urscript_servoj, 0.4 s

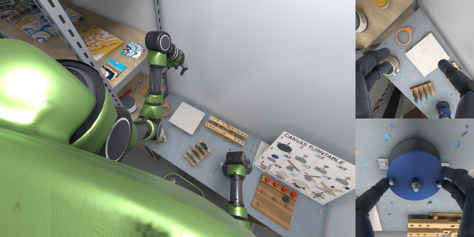R joints -20 -13 98 -39 -88 -76, 383 -184 66, 8 3 -100, -17 98 2, 77, tips 0 -47 145, 12 46 146, -12 49 147. L joints 20 20 120 31 -110 129, 545 352 410, 11 17 -98, 71 -71 -4, 74, tips 0 46 145, 12 -45 147, -12 -45 147. Torso joints 843. Base. Camera 87 35 979, 39 25 -89, 53 -85 0
servoj([-0.3484, -0.2309, 1.7062, -0.6810, -1.5391, -1.3192]) # right
rq_move(99) # right
set_thumb([0.000, -0.047, 0.145]) # right
set_index([0.012, 0.046, 0.146]) # right
set_middle([-0.012, 0.049, 0.147]) # right
servoj([0.3499, 0.3477, 2.0963, 0.5440, -1.9174, 2.2567]) # left
rq_move(106) # left
set_thumb([0.000, 0.046, 0.145]) # left
set_index([0.012, -0.045, 0.147]) # left
set_middle([-0.012, -0.045, 0.147]) # left
set_torso([0.843])
set_base([0.000, 0.000, 0.0000])

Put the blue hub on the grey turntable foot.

servoj([-0.3466, -0.2327, 1.7017, -0.6811, -1.5322, -1.3159]) # right
rq_move(100) # right
set_thumb([0.000, -0.048, 0.145]) # right
set_middle([-0.012, 0.050, 0.147]) # right
set_thumb([0.000, 0.046, 0.146]) # left
set_base([0.000, 0.000, 0.0002])
